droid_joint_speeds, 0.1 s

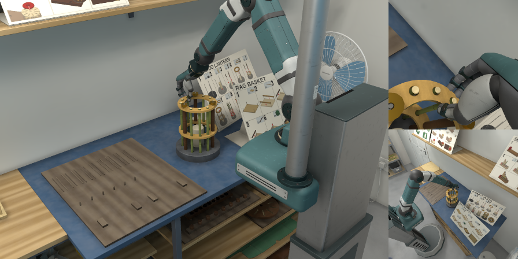R joints 5 31 108 4 -8, 641 -38 1082, 0 -9 -100, 100 3 0, 21, tips 17 30 124, 21 66 125, 3 66 126. Torso joints 778. Base. Camera -540 907 1764, 67 -56 -48, -65 -76 -2

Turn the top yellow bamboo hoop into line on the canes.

[0.16, 0.02, 0.00, -0.03, 0.55, 0.93, 0.000, 0.000, 0.000, 0.000, 0.000, 0.000, 0.000, 0.000, 0.000, 0.000, 0.000, 0.000, 0.00]
